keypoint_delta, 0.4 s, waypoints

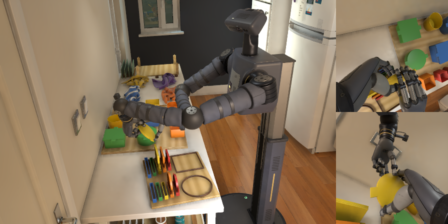R -148 730 1233, -70 71 -5, -71 -70 4, 96, tips 16 -11 123, 21 111 121, 4 108 124, -13 106 122, -28 104 103. L -174 694 1211, 65 54 53, 64 -77 -1, 29, tips 15 -25 124, 24 -69 125, 6 -69 125, -10 -40 66, -21 -39 60. Base. Camera 894, -2 45 89, 100 5 0

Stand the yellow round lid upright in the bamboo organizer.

R500500500496496500505504499t496537501i499469506m501480502r502492502l500500500 L500500500491511501509489500t500493500i500509500m500509500r500500500l500500500 B500500500
